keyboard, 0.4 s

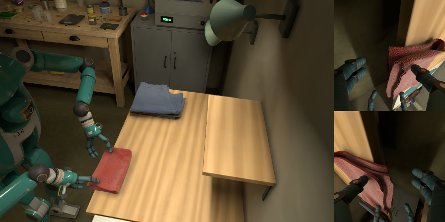R -323 976 606, 57 76 31, -82 55 16, 87, tips 0 -51 146, 12 53 147, -12 53 147. L -295 974 778, 42 77 -48, 82 -55 -17, 89, tips 0 52 146, 12 -54 147, -12 -54 146. Base. Camera 1783, 2 66 75, 100 -3 0

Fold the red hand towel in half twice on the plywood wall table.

R> d9 r2 s2 k2 q1 l7 x2 thumb 0 2 -1 index 0 -3 0 middle 0 -3 0 L> d10 r1 s2 k1 l6 z2 thumb 0 2 0 index 0 1 1 middle 0 1 1
